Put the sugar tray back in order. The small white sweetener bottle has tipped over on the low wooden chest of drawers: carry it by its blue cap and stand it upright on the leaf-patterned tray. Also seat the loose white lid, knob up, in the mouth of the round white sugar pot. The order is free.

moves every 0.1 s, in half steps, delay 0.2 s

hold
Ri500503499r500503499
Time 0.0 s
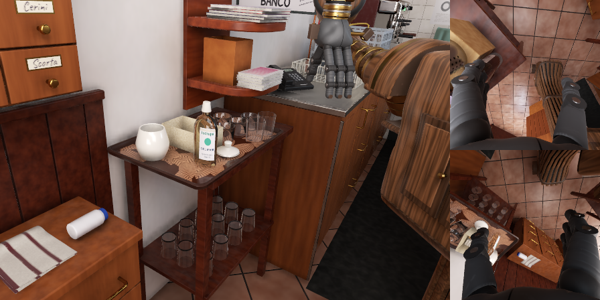C525 R561544447500600500521500402126t500425645i523574647m500574647r477574647e589526518 L546578263500600500480500598126t500576645i523426647m500426647r477426647e618474252

Ri500511495r500511495
Ri500517491r500517491
Ri500520489r500520489
hold
Ri500513491r500513491
hold
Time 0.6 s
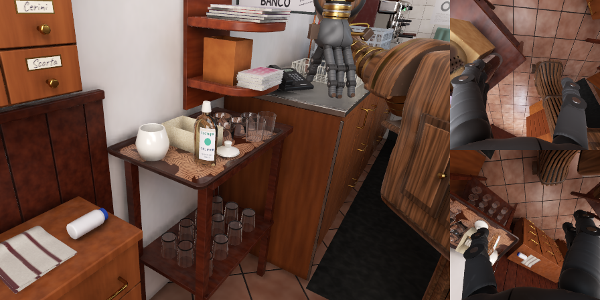C525 R561544447500600500521500402126t500425645i523589640m500574647r477589640e589526518 L546578263500600500480500598126t500576645i523426647m500426647r477426647e618474252

hold
R498500500t500501500i500504496m500499500r500504496
R487504507501496494500t500509500m500491500e508482500
R475506514503490487500t500512500m500488500e532454496
R462510521504482483500t500511500m500489500
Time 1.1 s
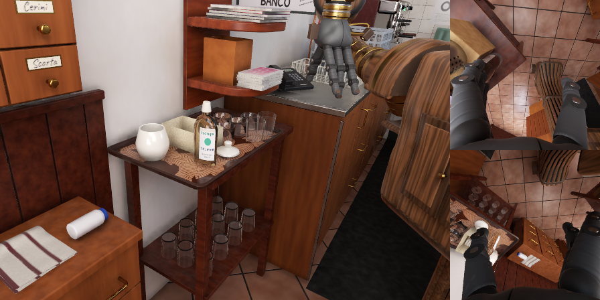C525 R561544447500600500521500402126t500424645i523600632m500573647r477600632e589526518 L546578263500600500480500598126t500576645i523426647m500426647r477426647e618474252

R452514530506478480500t500509499m500490499
R441520539505472476500t500508499m500489499
R433524547504466472500t500507500m500489500
R430528558500462473500t500506500m500488500
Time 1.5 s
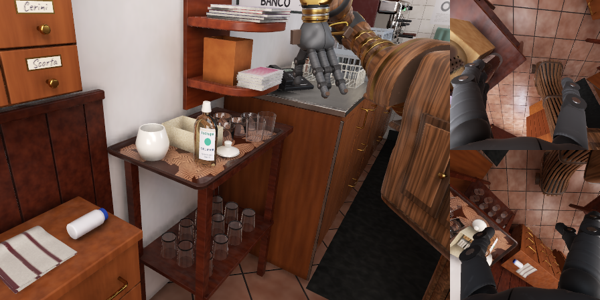C525 R553546452513599504532499405106t500437645i523599633m500560647r477599633e595514516 L546578263500600500480500598126t500576645i523426647m500426647r477426647e618474252

R429530564496460476500t500507500m500487500
R432534570491460480500t500508500m500488500
R436534575489460480500t500509500m500488500
R440536576486460483500t500509500m500488500
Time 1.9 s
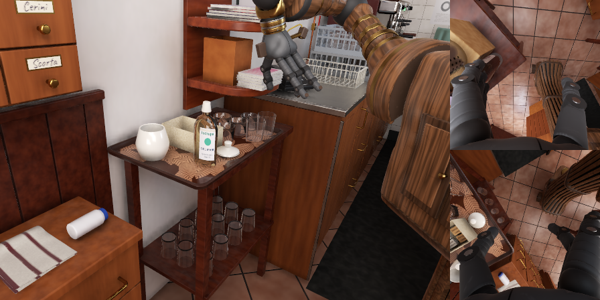C525 R539552464532594510556489418085t500444645i523599633m500546647r477599633e589501510 L546578262500600500480500598126t500576645i523426647m500426647r477426647e618474252

R444536577482460486500t500509500m500495500
R451538578477462489500t500509500m500495500
R455538579474462494500t500509500m500497500
R461538577470462497500t500510500
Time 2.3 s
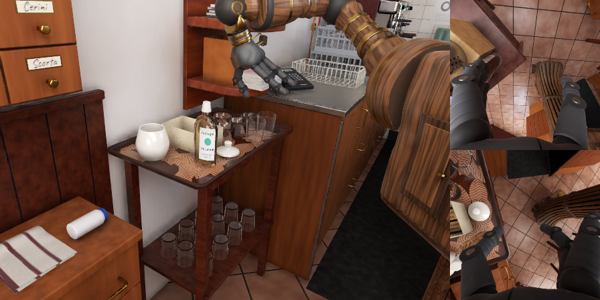C525 R526560481542590510575471440063t500453645i523599633m500533647r477599633e580502508 L546578263500600500480500598126t500576645i523426647m500426647r477426647e618474252

R469538575469462499500t500511500m500498500
R473540568467462502500t500506499i500503497m500488498r500503497
R476540561466460504500t500502500i500504496m500499500r500504496
R478542553465458508500t500505499i500504497m500495499r500504497
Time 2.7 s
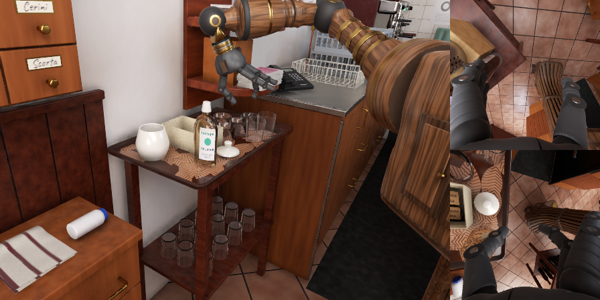C525 R517569498545589502586458471051t500463645i523599633m500531647r477599633e576508509 L546578263500600500480500598126t500576645i523426647m500426647r477426647e618474252

R480544546465458510500t500503500i500502498m500505501r500502498
R481546540468456512500i500503497r500503497
R479546532470454513500t500501500i500503498r500503498
R478546522474454512500
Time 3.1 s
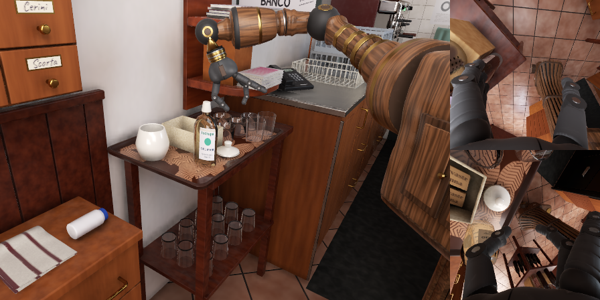C525 R512578509542590491591459510041t500468645i523600631m500526646r477600631e572513510 L546578263500600500480500598126t500576645i523426647m500426647r477426647e618474252

R480546511479454513500
R482548502482458512500
R485546497486464510500
R488544495490470509500
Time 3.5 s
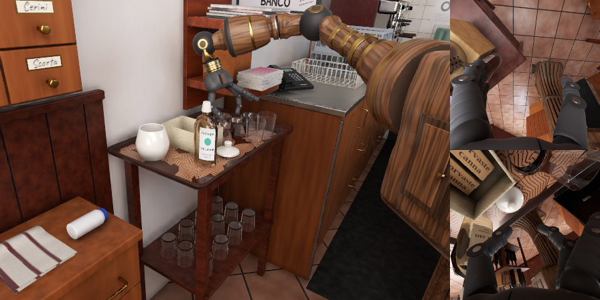C525 R507589514538591486583473549044t500468645i523602630m500530647r477602630e567514508 L546578263500600500480500598126t500576645i523426647m500426647r477426647e618474252

R492540492492476508500
R497524495
R500508498500496502500
hold
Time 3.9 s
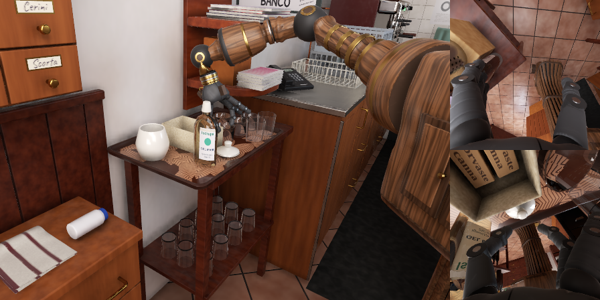C525 R505599513536592486570483569044t500468645i523602630m500530647r477602630e562514505 L546578263500600500480500598126t500576645i523426647m500426647r477426647e618474252

R500498500500500500500
hold
hold
R504512499
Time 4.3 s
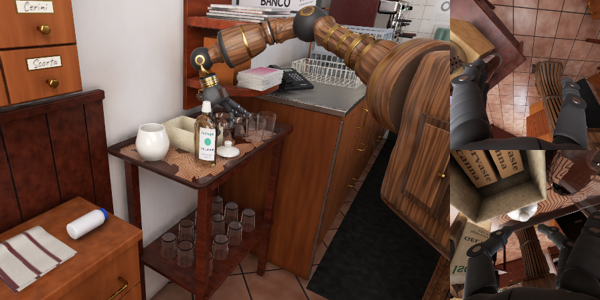C525 R504600513535593487569484570044t500468645i523601630m500530647r477602630e562514505 L546578263500600500480500598126t500576645i523426647m500426647r477426647e618474252

R510526498
R514534497
R512534497
R509530496
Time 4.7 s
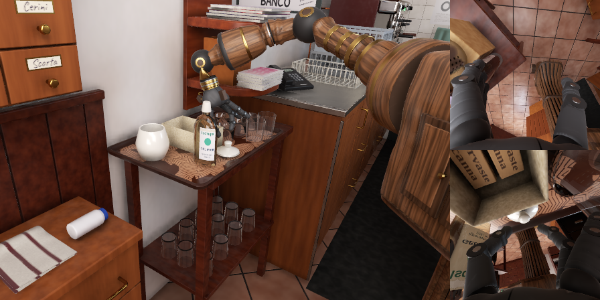C525 R505602513535593487569484570044t500468645i523601630m500530647r477602630e562515506 L546578263500600500480500598126t500576645i523426647m500426647r477426647e618474252

R509526496
R507520496
R506516499
hold
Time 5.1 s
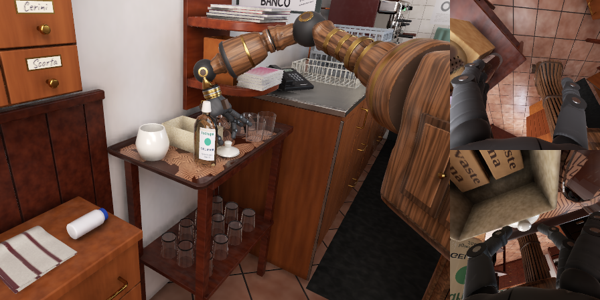C525 R508610512536592487569484570044t500468645i523601630m500530647r477602630e563518507 L546578263500600500480500598126t500576645i523426647m500426647r477426647e618474252

hold
hold
R500504500t500505500m500495500
R502508500
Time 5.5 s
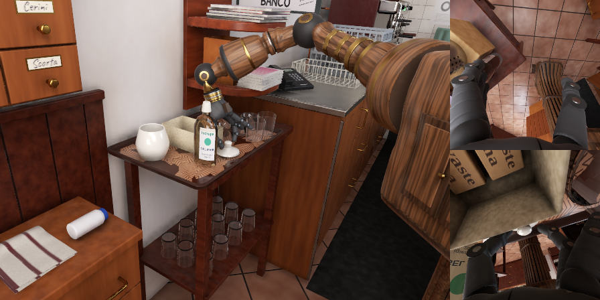C525 R508612512536593487569484570044t500468645i523601630m500530647r477602630e563519507 L546578263500600500480500598126t500576645i523426647m500426647r477426647e618474252

R502506500m500495500
R500504500t500505500m500495500
Rt500505500m500495500
Rt500505500m500495500
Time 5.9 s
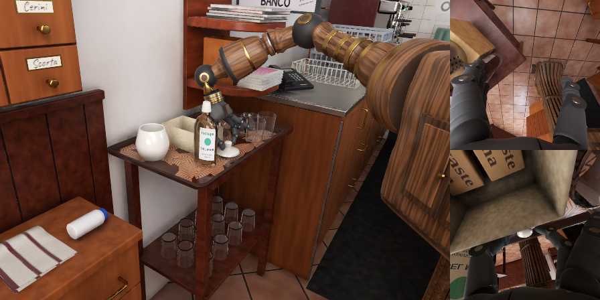C525 R508613512535593487569484570035t500473645i523601630m500525647r477602630e562519507 L546578263500600500480500598126t500576645i523426647m500426647r477426647e618474252

Rt500505500m500495500
Rt500505500m500495500
Rt500505500m500499500
Rt500505500
Rt500505500
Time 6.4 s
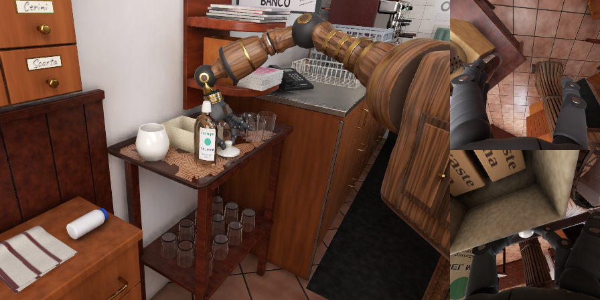C525 R508613512535593487569484570025t500478645i523601630m500520647r477602630e562519507 L546578263500600500480500598126t500576645i523426647m500426647r477426647e618474252

Rt500506500
Rt500506500
Rt500506499
R502496501500500500500t500506499
R502476501t500506499
